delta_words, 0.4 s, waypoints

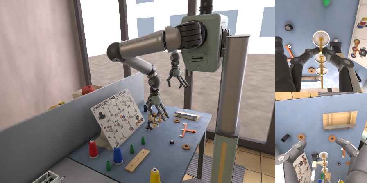R 283 454 1402, 0 100 0, 85 0 -52, 69, tips 0 -44 145, 23 103 129, 0 43 147, -23 100 132. L 86 545 1074, -1 100 1, -80 -1 60, 2, tips 0 10 145, 23 -90 139, 0 -9 146, -23 -91 139. Base. Camera 701, -2 33 94, 100 5 0

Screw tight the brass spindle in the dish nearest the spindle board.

R right 0 tipaway 0 close 1t500500500i500499500r500503497 L left 1 tipnear 1 cw 48 close 2t500487494i500506503m500517492r500507504 B500500500
